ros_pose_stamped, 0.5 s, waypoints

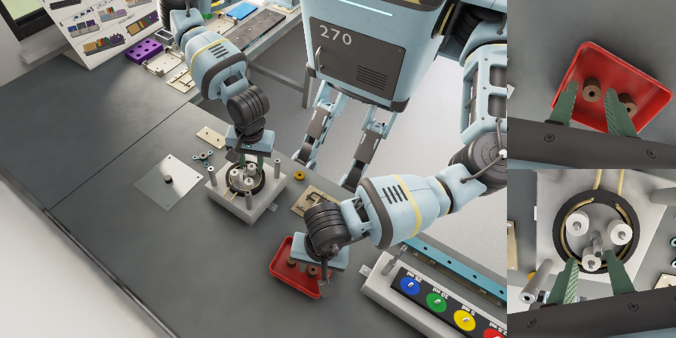R 465 -70 88, 0 0 -100, 41 -91 0, 36. L 589 201 35, 0 0 -100, 38 -92 0, 36. Base. Camera 872 272 781, -46 -38 -80, -60 80 -3
right_pose: {position: {x: 0.4648, y: -0.0695, z: 0.0876}, orientation: {x: 0.978, y: 0.210, z: 0.000, w: 0.002}}
right_gripper: {position: 0.0357}
left_pose: {position: {x: 0.5887, y: 0.2005, z: 0.0347}, orientation: {x: -0.981, y: -0.195, z: -0.002, w: 0.000}}
left_gripper: {position: 0.0357}
base: {forward: 0.0000, left: 0.0000, turn_left: 0.000}

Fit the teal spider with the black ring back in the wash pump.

right_pose: {position: {x: 0.4711, y: -0.0967, z: 0.1442}, orientation: {x: 0.991, y: 0.132, z: 0.002, w: 0.002}}
right_gripper: {position: 0.0257}
left_pose: {position: {x: 0.5504, y: 0.1710, z: 0.0823}, orientation: {x: -0.993, y: -0.122, z: 0.001, w: 0.000}}
left_gripper: {position: 0.0417}
base: {forward: 0.0002, left: 0.0001, turn_left: 0.000}
